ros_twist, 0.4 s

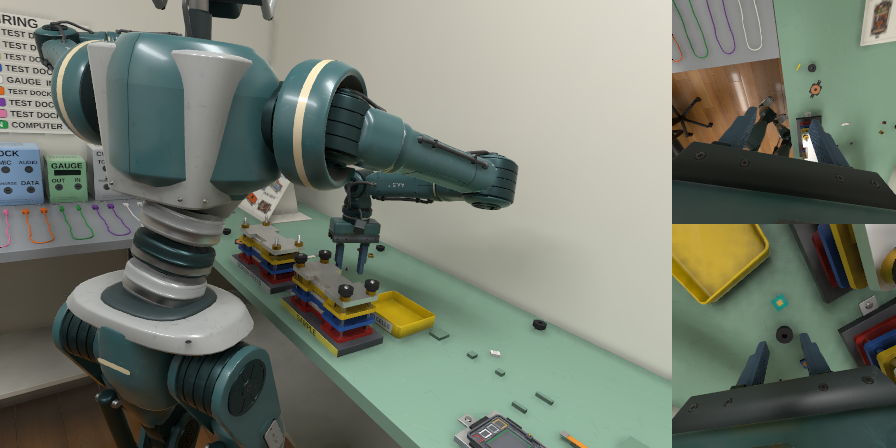R 376 -165 873, 0 1 -100, -63 78 1, 44. L 400 309 1127, 1 1 -100, 64 -77 0, 72. Base. Camera -527 -470 1269, 89 35 -29, 39 -91 11

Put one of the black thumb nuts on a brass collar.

right_twist: {linear: {x: 0.002, y: 0.001, z: -0.018}, angular: {x: 0.00, y: 0.00, z: 0.00}}
right_gripper: {position: 0.044}
left_twist: {linear: {x: 0.000, y: 0.000, z: 0.000}, angular: {x: 0.00, y: 0.00, z: 0.00}}
left_gripper: {position: 0.072}
cmd_vel: {linear: {x: 0.000, y: 0.000}, angular: {z: 0.000}}
